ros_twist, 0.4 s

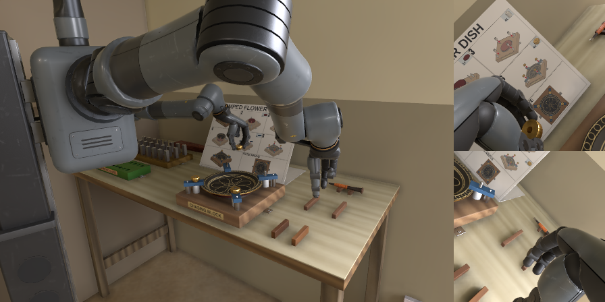R 528 -283 144, 0 -1 -100, 82 57 0, 44, tips 16 16 123, 26 77 124, 6 77 125, -13 40 66. L 562 140 154, -1 1 -100, -100 -8 1, 22, tips 17 -28 123, 25 -66 124, 6 -66 124, -14 -43 57. Base. Camera -27 -775 469, 48 82 -29, 85 -52 -4

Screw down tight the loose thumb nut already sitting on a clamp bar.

right_twist: {linear: {x: 0.000, y: 0.000, z: 0.000}, angular: {x: 0.00, y: 0.00, z: 0.00}}
right_gripper: {position: 0.044}
right_thumb: {thumb_x: 0.000, thumb_y: 0.000, thumb_z: 0.000}
right_index: {index_x: 0.000, index_y: 0.000, index_z: 0.000}
right_middle: {middle_x: 0.000, middle_y: 0.000, middle_z: 0.000}
right_ring: {ring_x: 0.000, ring_y: 0.000, ring_z: 0.000}
left_twist: {linear: {x: 0.010, y: -0.238, z: -0.032}, angular: {x: -0.01, y: -0.01, z: -0.53}}
left_gripper: {position: 0.007}
left_thumb: {thumb_x: 0.000, thumb_y: 0.000, thumb_z: 0.000}
left_index: {index_x: 0.000, index_y: 0.000, index_z: 0.000}
left_middle: {middle_x: 0.000, middle_y: 0.000, middle_z: 0.000}
left_ring: {ring_x: 0.000, ring_y: 0.000, ring_z: 0.000}
cmd_vel: {linear: {x: 0.000, y: 0.000}, angular: {z: 0.000}}
